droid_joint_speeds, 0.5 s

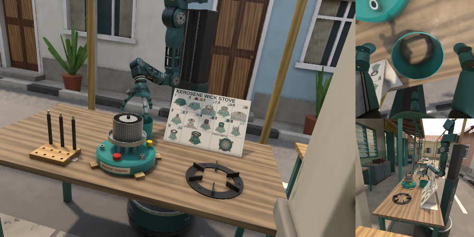R joints -1 -11 128 40 -101 119, 314 76 143, -1 1 -100, -24 -97 -1, 148, tips 0 -94 146, 82 47 147, -81 47 147. Torso joints 775. Base. Camera 997 1071 595, -65 -67 -36, -74 66 12

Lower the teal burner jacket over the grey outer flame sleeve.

[0.05, -0.03, 0.00, 0.01, 0.01, -0.04, 0.00, 0.000, 0.000, 0.000, 0.000, 0.000, 0.000, 0.000, 0.000, 0.000, 0.000, 0.000, 0.000, 0.000]
